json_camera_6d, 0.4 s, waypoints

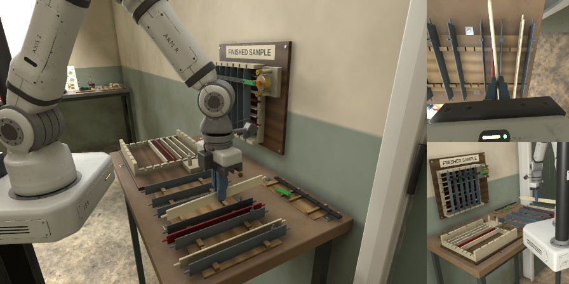R 15 121 615, 4 94 34, 55 26 -79, 4. Base. Camera 423, -3 -94 -34
{"arm": {"position": [0.015, 0.121, 0.615], "rotation": [0.837, -0.214, 0.504, 0.547, 0.265, -0.794], "gripper": 0.004}, "base": [0.000, 0.000, 0.000]}

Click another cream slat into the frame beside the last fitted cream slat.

{"arm": {"position": [-0.060, 0.078, 0.731], "rotation": [0.554, -0.305, 0.775, 0.832, 0.167, -0.529], "gripper": 0.000}, "base": [0.000, 0.000, 0.000]}
